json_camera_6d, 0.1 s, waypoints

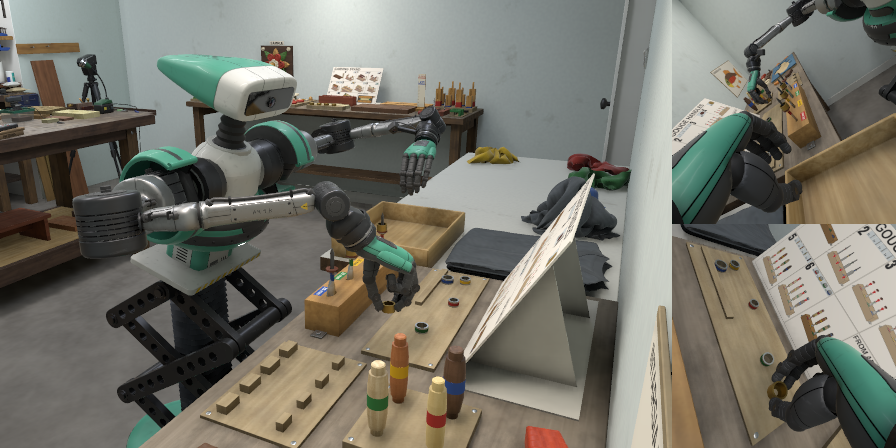R 91 135 991, 1 95 32, 97 -8 21, 16, tips 15 30 124, 25 61 126, 6 61 125, -10 41 61, -22 40 55. L 184 -89 1446, -13 99 0, 35 5 93, 34, tips 15 -22 125, 21 -71 125, 4 -71 126, -12 -72 122, -27 -74 109. Base. Camera 524, 0 -95 -32
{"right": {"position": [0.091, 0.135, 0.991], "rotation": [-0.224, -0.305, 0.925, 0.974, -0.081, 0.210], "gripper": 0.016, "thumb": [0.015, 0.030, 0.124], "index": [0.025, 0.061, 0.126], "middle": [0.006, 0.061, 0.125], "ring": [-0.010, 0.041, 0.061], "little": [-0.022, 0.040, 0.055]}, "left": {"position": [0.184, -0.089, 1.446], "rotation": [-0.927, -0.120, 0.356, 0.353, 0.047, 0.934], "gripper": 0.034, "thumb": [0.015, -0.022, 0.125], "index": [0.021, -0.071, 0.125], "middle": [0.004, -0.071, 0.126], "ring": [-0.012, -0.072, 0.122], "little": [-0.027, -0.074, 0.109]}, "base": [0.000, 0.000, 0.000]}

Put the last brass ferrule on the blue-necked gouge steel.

{"right": {"position": [0.048, 0.063, 1.003], "rotation": [-0.224, -0.307, 0.925, 0.974, -0.078, 0.210], "gripper": 0.002, "thumb": [0.016, 0.036, 0.123], "index": [0.023, 0.056, 0.124], "middle": [0.006, 0.059, 0.124], "ring": [-0.010, 0.042, 0.059], "little": [-0.022, 0.041, 0.054]}, "left": {"position": [0.184, -0.090, 1.445], "rotation": [-0.929, -0.117, 0.352, 0.350, 0.044, 0.936], "gripper": 0.034, "thumb": [0.015, -0.022, 0.125], "index": [0.021, -0.072, 0.125], "middle": [0.004, -0.071, 0.126], "ring": [-0.012, -0.072, 0.122], "little": [-0.027, -0.075, 0.109]}, "base": [0.000, 0.000, 0.001]}
